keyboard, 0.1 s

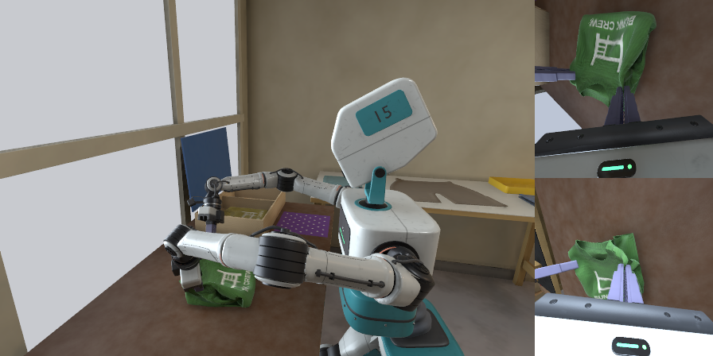R -207 553 944, 1 85 -52, 27 50 82, 3. L -206 554 762, 0 86 51, 28 49 -82, 4. Base. Camera 631, 0 27 96, 100 0 0

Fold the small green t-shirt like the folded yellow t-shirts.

R> a4 f6 i1 q2 j1 x2 L> a4 f6 w1 k1 e2 j1 x3
